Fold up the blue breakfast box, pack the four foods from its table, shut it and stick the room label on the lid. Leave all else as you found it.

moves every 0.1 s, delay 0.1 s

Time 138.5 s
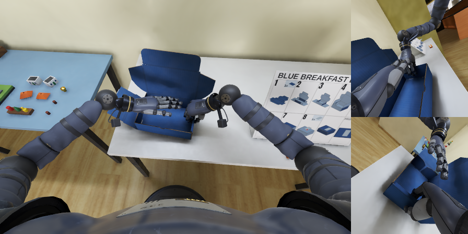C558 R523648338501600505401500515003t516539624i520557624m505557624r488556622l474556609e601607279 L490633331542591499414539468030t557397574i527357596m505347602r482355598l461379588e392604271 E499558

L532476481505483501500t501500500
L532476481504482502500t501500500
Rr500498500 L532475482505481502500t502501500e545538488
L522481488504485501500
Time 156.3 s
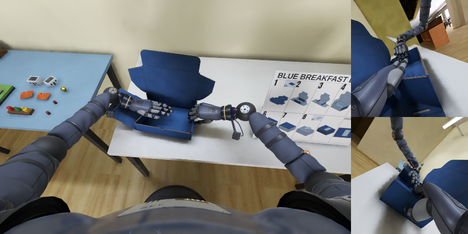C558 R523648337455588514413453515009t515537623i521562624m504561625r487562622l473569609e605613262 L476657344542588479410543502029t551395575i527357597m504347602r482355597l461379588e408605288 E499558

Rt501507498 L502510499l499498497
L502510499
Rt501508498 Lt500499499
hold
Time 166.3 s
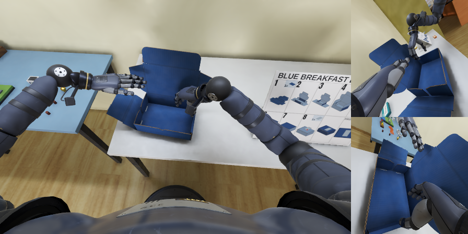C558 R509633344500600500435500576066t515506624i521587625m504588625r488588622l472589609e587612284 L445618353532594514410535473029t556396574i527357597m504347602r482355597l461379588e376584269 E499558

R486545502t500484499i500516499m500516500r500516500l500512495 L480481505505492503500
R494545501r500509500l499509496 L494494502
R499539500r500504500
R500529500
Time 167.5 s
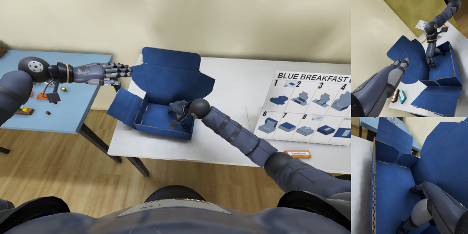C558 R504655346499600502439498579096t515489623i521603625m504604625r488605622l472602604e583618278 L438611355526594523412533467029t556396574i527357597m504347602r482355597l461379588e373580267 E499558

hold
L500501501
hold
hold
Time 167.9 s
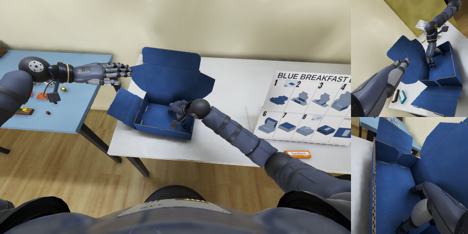C558 R504655346498600503439497579096t515489623i521603625m504604626r488605622l472602604e583618278 L438611356526594523412533467029t556396574i527357597m504347602r482355597l461379588e373580267 E499558

Lt503502501i500502502l500500499
Lt519519512i498509511m500506506r501502502
Lt521548530i497517517m500521516r502511511l501500500
Rm501502500 Lt499575544i495532523m500535520r503522517l505505505
Rt501501500 Lt455588538i496524516m500535515r504526517l509511510
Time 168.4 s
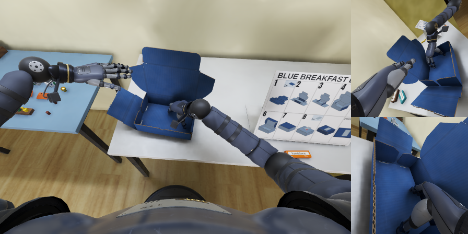C558 R504655346498600503439497579096t515489623i521603625m504604626r488605622l472602604e583618278 L438611356526594523412533467047t576428596i524370611m504362615r484362605l462382591e373580267 E499558

Lt442568519i498518509r503520510l509512510
Lt460540503m500512502r502516507l505507505
Lt485517497l502503502
Lt492506498l501501501
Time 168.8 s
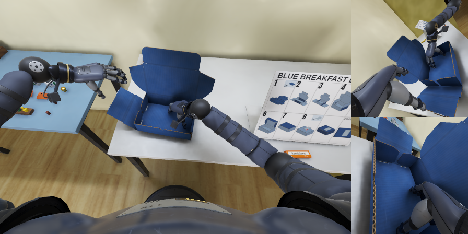C558 R504655346499600502439497579096t515490623i521603625m504604625r488605622l472602604e583618278 L438611356526594523412533467096t521509624i521394624m504392625r487390620l471395601e373580267 E499558

Rt501501500 L492505501500500497500t494493501i500508501m500509500r500510501l501506504
L480512501501500492500t496494501i500510501m500511500r500512500l501508505
Rt501503500 L471517500501501489500t499488501i500513501m500512500r500512500l501508504
Rt501504501m500501501 L468519500501501489500t500488500i500512500m499512500r500512500l501509504e501510490
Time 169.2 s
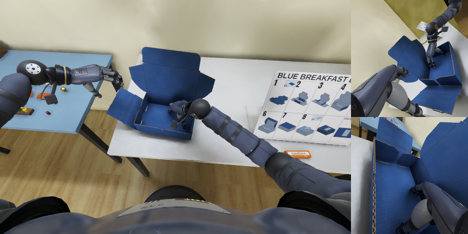C558 R504655346498600502439497579096t515490623i521603625m504605625r488605622l472602604e583618278 L432614355534591524415540467087t515505625i521404625m505403625r488403622l472402606e373583263 E499558

L470524501502501488500t500490500i500511500m499512500r500512500l500511503e505515494
L472533501503502486500t500491500i500510500m500512500r500512500l500512502e512523499
L478543501504502484500t500490500i500511500m500512500r500512500l500512500
L487551502506501484500t500490500i500505500m500505500r500505500l500504500
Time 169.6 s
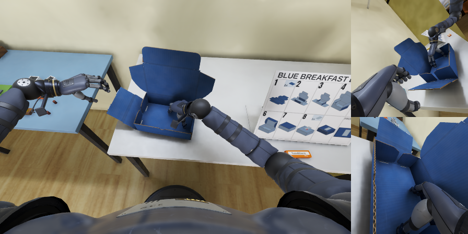C558 R504655346499600502439497579096t515491623i521603625m504605625r488605622l472602604e583618278 L419628355555579527426561472054t515490625i521420626m504420625r488420622l473419610e378593262 E499558

L503546501505501488500t500492500i500505500m500505500r500505500l500503500
L520527498502501494500t500492499i500507499m500504499l500502500
L529505496500503499500t500500499i500499500m500499500r500499500l500499500
L530486495499506503500t500502500i500497500m500498500r500498500l500498500e494495496
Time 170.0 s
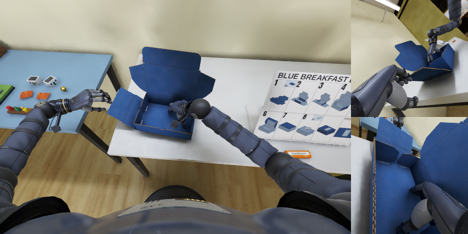C558 R504655346499600502439497579096t516491623i521603625m504604625r488605622l472602604e583618278 L426640354565570529434571477040t515481624i521427625m504425625r488424622l473422609e386603264 E499558

Rm500501500 L531477496499508505500t500506500i500493500m500495500r500495500l500496500e490488500
L532476497498509506500
L535480497498510508500t500506500i500495500m500495500r500495500l500495500
Rm501501500 L537485497498512509500t500504500
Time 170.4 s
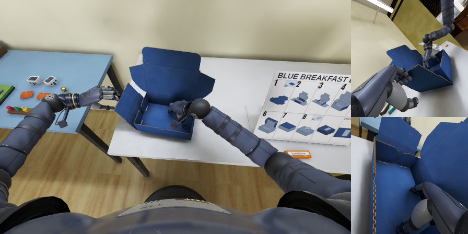C558 R504655346499600502439498579096t515491623i521603625m504605625r488605622l472602604e583618278 L438631352562576520426565484051t515486624i521420625m504420625r488419622l473418610e383598266 E499558

L538492497498512509500t500505500i500495500m500495500r500496500l500497500
L538498497499513509500i500495500r500497500l500498500
L536504498499513508500t500504500i500494500m500496500r500496500l500497500
Rm501500501 L533509499499513506500i500494500e516501524
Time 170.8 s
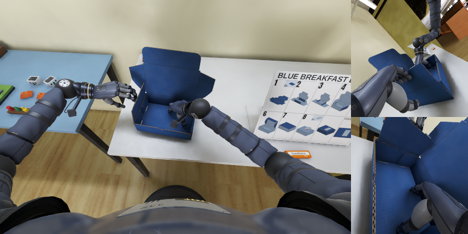C558 R504655346499600502439498579096t516491623i521603625m504605624r488605622l472602604e583618278 L456629349552585506415552500061t515492624i521417625m504414625r488414622l472412609e388597276 E499558

Rt500503500 L525510499500510504500
L512506500i501494500
Rm501500502
hold
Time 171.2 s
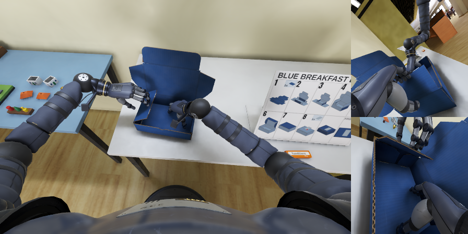C558 R504655345499600502439498579096t516491623i521603625m504605625r488605622l472602604e583618278 L463632349549587502413549507066t515493624i521412625m504413625r488413622l472411609e391597280 E499558

hold
Li501500500
Rt500503501
Li500501500
hold
Li500502500
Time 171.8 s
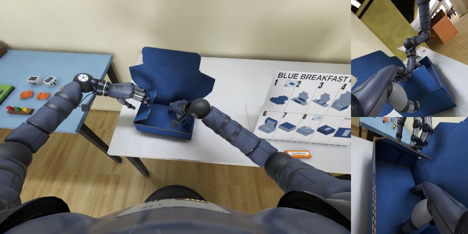C558 R504655346499600502439497579096t516492623i521603625m504605626r488605622l472602604e583618278 L463632349550587502413549507066t515494624i521412625m504413625r488413622l472411609e391597280 E499558

hold
Rt500502500 Li500502500
Li500502500
Li500503500
Rm500501500
Rt500502501 Li500503500
L502505502500503502500t500502500i500501500m500498500r500498500l500498499
Rm501500500 L508513504501510506500i501500500
L512519504501512512500t500499500i500502500m500501500r500501500l500499500
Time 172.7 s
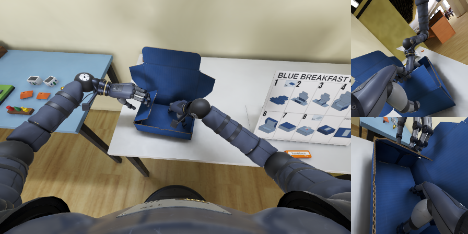C558 R504655346499600502439498579096t515492624i521603625m504605625r488605622l472602604e583618279 L464634349546589499412546514068t515495624i521412625m504412625r487411622l473412610e394597284 E499558

L510520503502508517500i500503500l500499500
Rt500502500 L506518501504503520500t500494500i500506500m500505500r500505500l500502500
L503514500505500521500m500505500r500505500l500503500
L500512500504499522500t500489500i500506500m500511500r500511500l500509499
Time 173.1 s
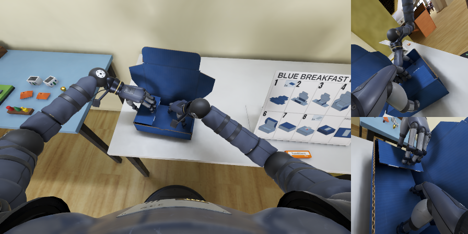C558 R504655346499600502439498579096t515492623i521603625m504605625r488605622l472602604e583618279 L466642349519598501404519522059t515490624i521416625m504415625r488416622l473416611e397595290 E499558

L497511501504498521500t500496500i500506500m500505500r500505500
Rm501500501 L495511502504498520500t500490500i500512500m500511500r500510500l499504498
L494511502504499518500t500495500i500503500m500501500r500502500
L493509502502500510500
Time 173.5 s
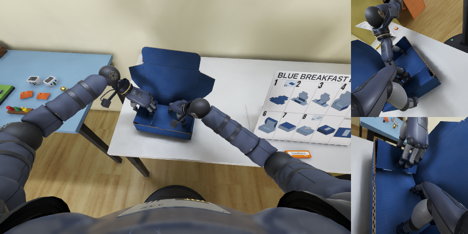C558 R504655346499600502439498579096t516493623i521603625m504605625r488605622l472602604e583618279 L463647350487599508403486520043t515480624i521423625m504422625r488425622l472422609e398591293 E499558

Rm500499502 L493505502499500497500t500494499i500504499m500503499r500503500l500505500e497499498
L493503502497501487500e494502493
L493501503497501484500
L493500503497501484500t500497500i500505500m501503500l500502500
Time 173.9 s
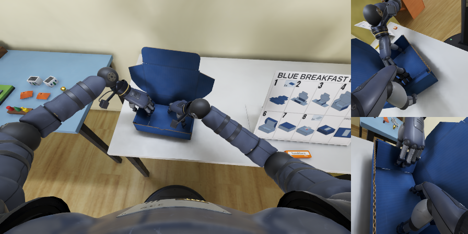C558 R503655346499600502439498579096t516494624i521603625m504606626r488605622l472602604e583618278 L462647350502600505402501521036t515475624i521424625m504424625r487427622l472427609e396592291 E499558

L493499503497501484500t500498500i500505500l500502500
L494499503497500484500t500498500i500505500m500503500r500502499l500502500
Rm500497501 L495499502497500486500t500498500i500506500m500503500l500502500
Rt499500500m500497500 L496500502498500490500t500498500m500503500l500502500
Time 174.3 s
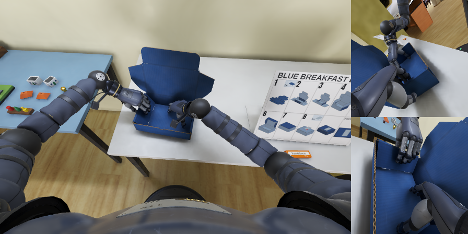C558 R503655346499600502439498579096t516494624i521603625m504606626r488605622l472602604e583618278 L460647350524597500405523521032t515473624i521426625m504426625r487428621l472429609e396595288 E499558

Lt500497499i500506499m500504499r500501500l500502500
Rm500497500 Lt500495499i499508499m500505499l500503500
Rm500496501 Lt500495499i499508499
Lt500495499i499508498m500504499r500501500
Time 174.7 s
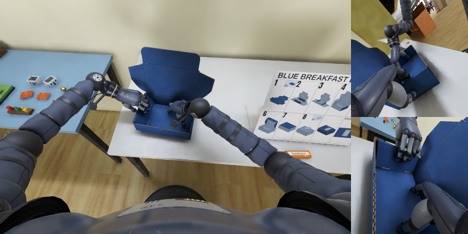C558 R503655346499600501439498579096t516494624i521603625m504606625r488605622l472602604e583618279 L460647350527596500406527521024t516468623i521429626m504429625r487429621l472432609e396596288 E499558

L499500502500500499500t500495499i500509498m500505499r500501500l500502500
Lt501494498r500502500
Rm500495501 Lt501493498i500509498m500504499
Lt501492498m500504500r500502500
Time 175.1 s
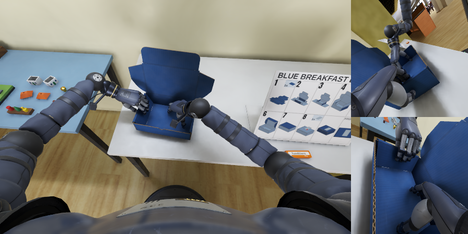C558 R503655346499600501439498579096t516493624i521603625m504606625r488605622l472602604e583618279 L460647350528596499406527521019t516466622i521432625m504432625r487431621l472434609e397596288 E499558

L500499501t501491497i500509498m500504499r500502500l501501500
Lt501490497i500509498m500504499l501502500
Rt499501500 Lt501489496i499509498m500504499r500502500
Rm500495502 Lt501487496m500504499r500502499
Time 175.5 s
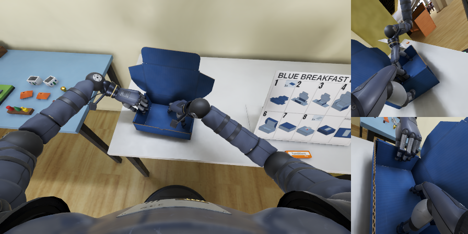C558 R503655346499600502439498579096t516493623i521603625m504605625r488605622l472602604e583618278 L460647350528596500406527521014t516464622i521435625m504435624r488434621l473435609e397596288 E499558

Rt498501500 Lt501486495i499509498r500502499l500501500
Lt501485495i500510498m500504499r500502500l500502500
Rm500494501 Lt501483494i500511497m500505499
Lt501482493i500512496m500506498l500501500
Lt502480492i499513496r500502499l500501500
Lt502479492m501506498r500503499l500502500
Lt502478491i499514496m501507498
Lt502477490i500515495
Lt502475489i500516495m500508497l501503499
hold
Rm501494502 Lt502473488i499516494m500508497
Lt503472487i499517494l501501500
Lt503471486m500508497r501503499
Rm501493501
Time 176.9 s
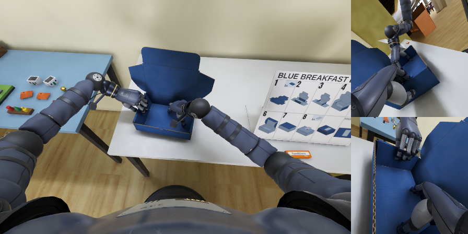C558 R503655346499600502439498579096t516493623i521603625m504605626r488605622l472602604e583618278 L460647350528596500406527522013t516464623i521436625m504436625r488436621l473437609e397596288 E499558

Lt503469485i499518493m500509497
hold
Lt503468483i499520492m501510496r500503499l500502499
Lt504467483
Lt504466482i499521492
hold
Lt504465481m500511496r500504499
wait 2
Rm500492501
hold
Lt504468484i500520493m501510496
Lt501485494i500509497m500505498r500502500l500501500
Lt500501500i500499500m499500500r500499500l500499500
L500501502t500502500i500498500m500498500r500498500l500498500
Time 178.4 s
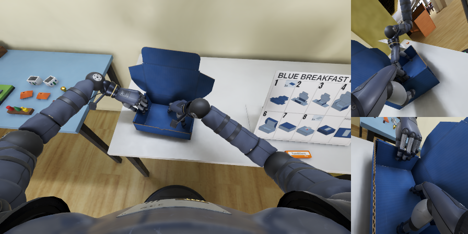C558 R503655346499600502439498579096t515493623i521603625m504605625r488605622l472602604e583618278 L460647350528596500406527522014t516465623i520436625m504436625r487436621l472436609e397596288 E499558

L500502502t500499500i499500500m501500500r500499500l500499500
Lt500500501i501501500m500501500l500499500
Lt500498500i501505499m500503499r500507500l500504500
Lt500491498i501508498m500504499
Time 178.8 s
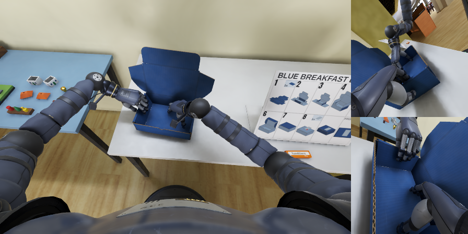C558 R503655346499600502439498579096t515493623i521603625m504604625r488605622l472602604e583618279 L460647351528596500406528521018t516467624i521434626m504434626r487435622l473436609e397596288 E499558

Lt501486495i500510497m500505498r500502499l500503500
L499502501t502474489i499514495m500507497r501504499
Lt505463480i499520492m500511496r501506498l501502500
Li499521492r501506498
L499501501499500500500t505463480i500522492m501511496l501503499
Lt505464480
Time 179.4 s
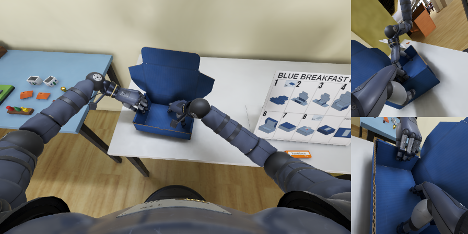C558 R503655346499600502439498579096t515493623i521603625m504604625r488605622l472602604e583618279 L460647351528596500406528522012t516464623i520437625m503436625r488436622l473437609e397596288 E499558

Rm501492502 Li499522491
hold
hold
hold
hold
Rm500492501
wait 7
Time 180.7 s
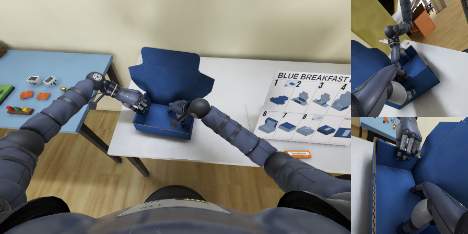C558 R503655346499600502439498579096t516493623i521603625m504604625r488605622l472602604e583618278 L460647351528596499407528522012t516464623i521437625m504436625r488437621l473437609e397596288 E499558

hold
hold
Rm500493501
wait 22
Lt505464480r500507497l501502500
hold
L499501501499499499500
L498501501499500496500
L497501501499500493500
Rm500493502 L497500501498499492500
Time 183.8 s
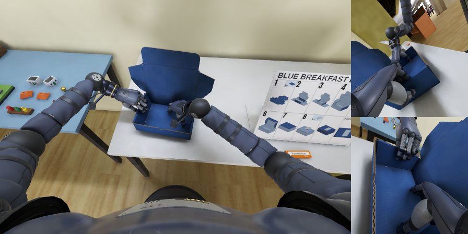C558 R503655346499600502439498579096t516493623i521603625m504604625r488605622l472602604e583618278 L460647351533594498408533523012t516463623i521437625m504436625r487437621l473436609e398597288 E499558

L497499501498499491500
L497499501498500491500
L498498502498500492500
Rm500493501 L499498502t505466481m500510496l501505499
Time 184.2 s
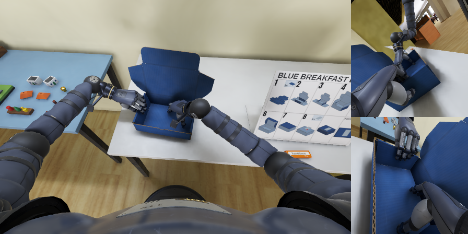C558 R503655345498600502438497579096t515493623i521603625m504604626r488605622l472602604e583618278 L459647350544590495413544522010t516462622i521437625m504437625r487437621l473435610e400599288 E499558

hold
hold
hold
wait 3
Rm499494501
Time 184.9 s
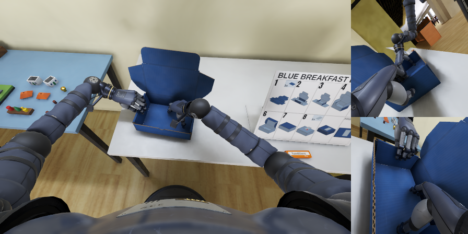C558 R503655346498600502438498579096t515493623i521603625m504604625r488605622l472602604e583618278 L459647350544590495413544523010t516462622i521437625m504437625r487437621l473435610e400599288 E499558

hold
hold
hold
Rt499501500
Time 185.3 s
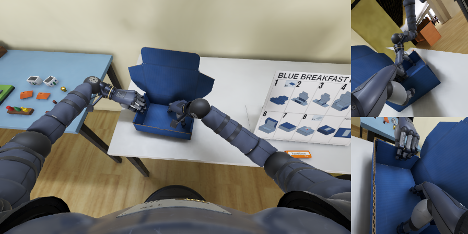C558 R503655345498600502438498579096t515493623i521603625m504604625r488605622l472602604e583618278 L459647350544590495413544523010t516462622i521438625m504437625r487437621l473435610e400599288 E499558

hold
hold
hold
L500498502499498498500
L499498502499499495500
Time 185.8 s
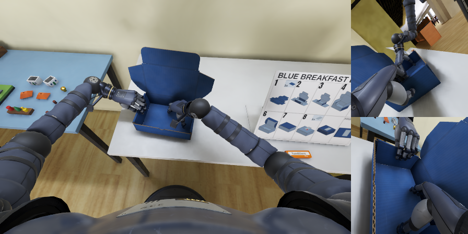C558 R503655345498600502438498579096t515493623i521603625m504604625r488605622l472602604e583618278 L459647350545589495413545522009t516462622i521438625m504437625r487437621l473435610e400599288 E499558

L499498502499499493500t505467482i499520492m500509496l501506498
L499497502498499492500
L498497502498499491500
Rt500502501 L498497503498499491500i501518492m501507497l501506499
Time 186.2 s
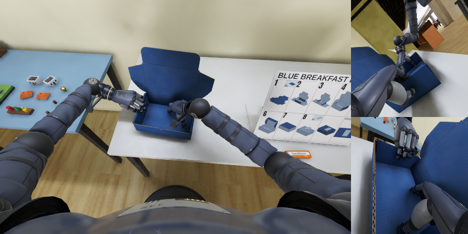C558 R503655345498600502438498579096t515492623i521603625m504604625r488605622l472602604e583618278 L459647350553585492418553522008t516462622i519439625m503439625r487438621l473433609e403600289 E499558

L499496503498499491500
L499496502499498493500
Rt500501500
hold
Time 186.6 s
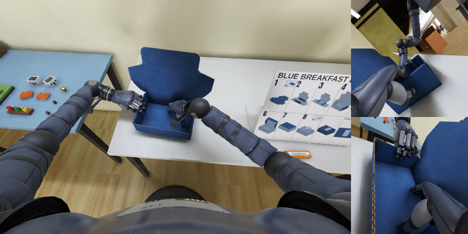C558 R503655345498600502438498579096t515493624i521603625m504604625r488605622l472602604e583618278 L459647350557582491421557521008t517462622i522439624m504439625r487438621l474432610e404601290 E499558

Rm499495501
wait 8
Lt504467483i498518494m500506498r501506498
Rt501501500
hold
hold
hold
hold
L498496501499498492500
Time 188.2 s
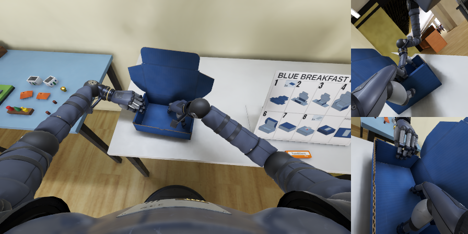C558 R503655345499600502438498578096t515493623i521603625m504604625r488605622l472602604e583618278 L459647350557582491421557521008t517462622i521438625m504439625r488438621l473432610e404601290 E499558

L498496501498498489500
Rm499495502 L497496500498498489500
L498496500499498489500
Rm499494502 L498497500499498490500
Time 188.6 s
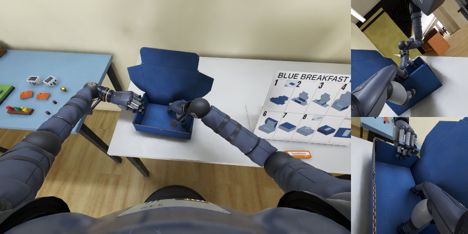C558 R503655346499600502438498578096t515494623i521603625m504605626r488605622l472602604e583618278 L459646350563577490425564520010t517464623i520437625m504440625r488438621l473431610e406601290 E499558

Rt502501501
Lt504465481m500504498
Rm499493501
Rt502500500
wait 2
Rm499493501
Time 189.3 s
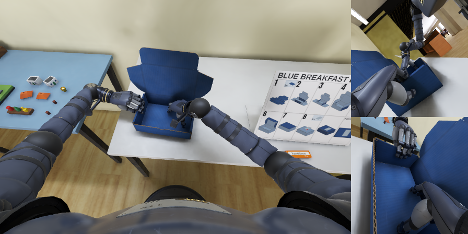C558 R503655346499600502438498578095t515494624i521603625m504604625r488605622l472602604e583618279 L459646350564576490426564520011t517464623i520437625m504440625r488438621l473431610e406602290 E499558

Rt502500500
hold
hold
hold
Rm499492501
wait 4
Rm499493501
hold
Lt503465482i500519493l502509498
L499498501499498496500t502468484i500517494m500502498l502506498
L500499500501498503500t501475490i499512496m500500499r501505498l502505499
Rm499494501 L501499499503497509500t499482493i499508498m500499500r500504498l501503499e483496490
Rm499495501 L501501499503497512500t499487496i499505499m500499501r500503499l500502499
